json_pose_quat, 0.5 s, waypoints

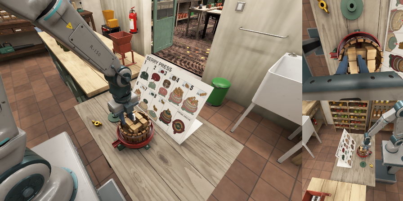R 393 79 126, 0 -1 -100, 100 2 0, 27. Base. Camera 222 -280 582, 49 56 -67, 76 -65 0
{"arm": {"position": [0.393, 0.079, 0.126], "rotation": [0.004, 0.701, 0.713, -0.001], "gripper": 0.027}, "base": [0.000, 0.000, 0.000]}

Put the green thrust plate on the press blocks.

{"arm": {"position": [0.395, 0.113, 0.157], "rotation": [0.003, 0.726, 0.687, -0.002], "gripper": 0.058}}
